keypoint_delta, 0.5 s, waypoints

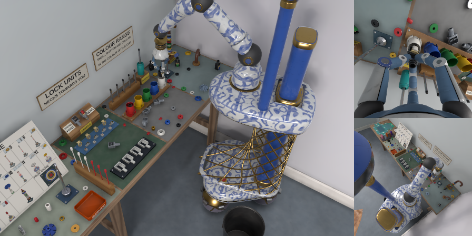R -91 1236 1580, -2 100 4, -69 1 -72, 11, tips 0 -13 145, 11 7 145, -12 7 146. Base. Camera 1376, 0 72 69, 100 0 0

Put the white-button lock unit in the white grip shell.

R500504498493500495509500510t500508496i493494496m509494495 B500500500
